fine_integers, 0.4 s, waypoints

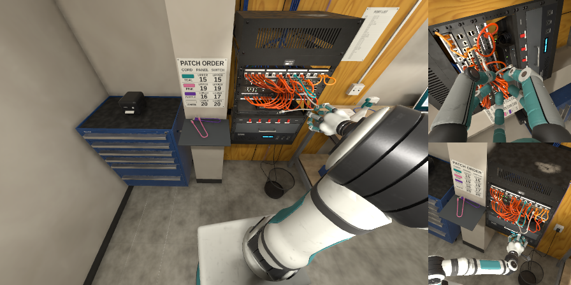R 489 -369 1231, 95 -6 -31, -5 94 -33, 34, tips 0 -25 147, 24 -8 146, 15 20 146, -15 20 146, -24 -8 146. Base. Camera 20 174 1622, 68 -10 -73, -15 -99 0
48928,-36898,123129,-2707,18805,-2846,3374,0,-2486,14663,2379,-758,14624,1469,2025,14602,-1491,1972,14640,-2362,-759,14617,0,0,0

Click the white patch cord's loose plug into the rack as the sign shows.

50940,-36738,122698,-139,19521,251,3417,0,-2495,14663,2414,-763,14638,1481,2056,14615,-1504,2006,14654,-2358,-793,14607,5,1,2
